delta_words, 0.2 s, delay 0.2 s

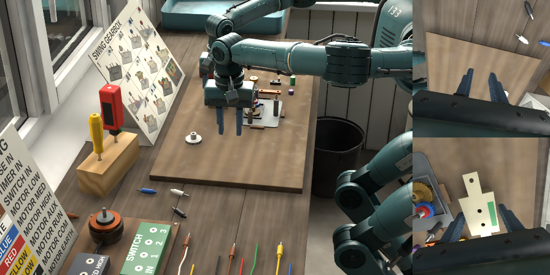R 17 926 1701, 0 100 -1, -98 0 18, 69. L 37 830 1346, 1 100 -1, -98 1 18, 32. Base. Camera 973, -1 54 84, 100 2 0

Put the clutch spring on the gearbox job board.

R right 4 up 26 near 1 close 40 L right 0 B500500500
